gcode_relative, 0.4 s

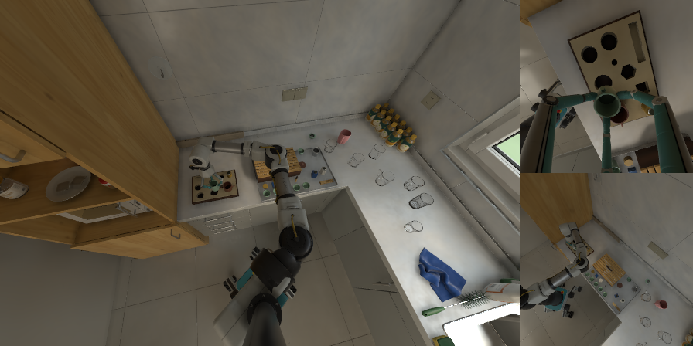R 594 -208 125, -1 0 -100, 10 -100 0, 44, tips 0 -26 199, 25 14 199, -25 15 199. Base. Head -46 59. Camera 52 -57 1074, 36 -37 -86, -72 -70 0

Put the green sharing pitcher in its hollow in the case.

G91 G1 X4.6 Y7.5 Z-25.4 A0.0 B-0.4 C3.1 S29.1
